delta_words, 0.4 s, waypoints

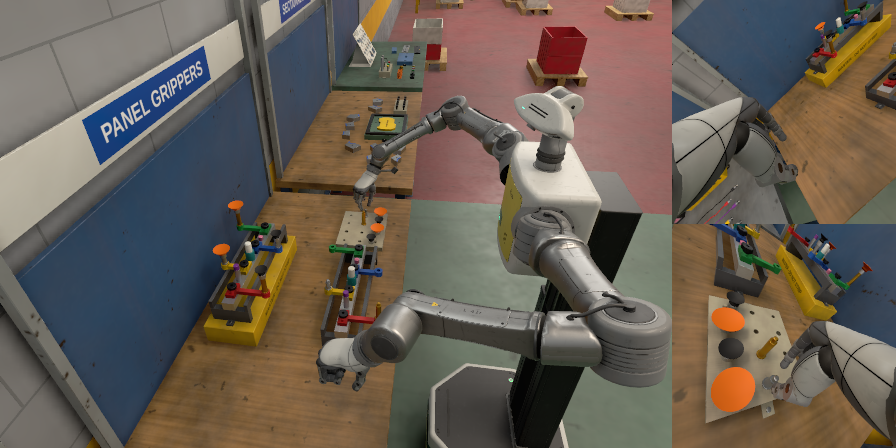R 75 1057 1597, 0 100 0, -77 0 -64, 14, tips 15 29 134, 17 73 135, 6 47 79, -11 44 71. L -25 800 557, 0 100 0, 92 0 -38, 26, tips 14 -21 134, 16 -80 136, 7 -47 80, -11 -44 71. Base. Camera 1134, -3 58 81, 100 5 0

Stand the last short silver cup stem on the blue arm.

R down 31 open 1t500500500i500500500m500500500r500500499 L left 1 tipaway 0 open 1t500500500i499500500m500500500r500500500
